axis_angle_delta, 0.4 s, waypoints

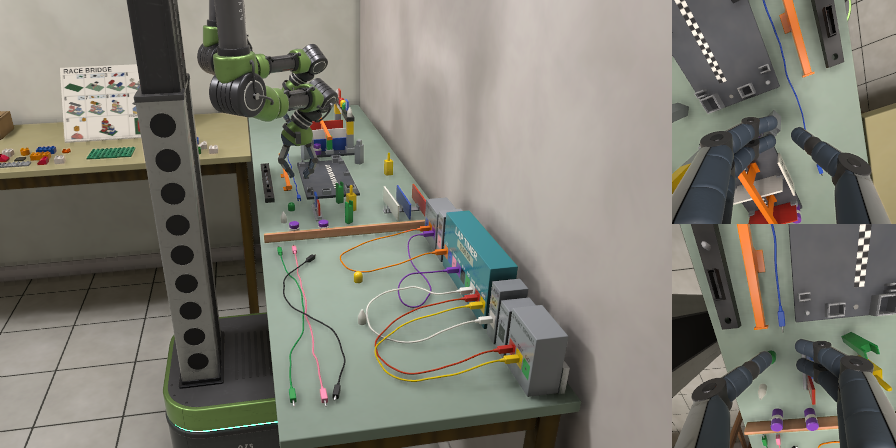R 228 22 880, 0 0 -100, 100 -1 0, 25, tips 0 -22 146, 12 20 147, -12 21 147. L 257 387 917, -1 0 -100, -90 43 1, 15, tips 0 17 145, 12 -16 146, -12 -16 147. Base. Camera 86 -1607 1508, 14 89 -44, 99 -16 -2

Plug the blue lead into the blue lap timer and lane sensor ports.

right position: -0.1 -0.2 -3.4; gripper: 2.5; thumb: 0.0 0.0 0.0; index: 0.0 0.0 0.0; middle: 0.0 0.0 0.0
left position: -2.1 14.5 -2.9; rotation: 0.02 -0.02 1.00 18.0; gripper: 2.5; thumb: 0.0 0.5 0.0; index: 0.0 -0.5 0.0; middle: 0.0 -0.5 0.0
base: 0.0 0.0 0.0
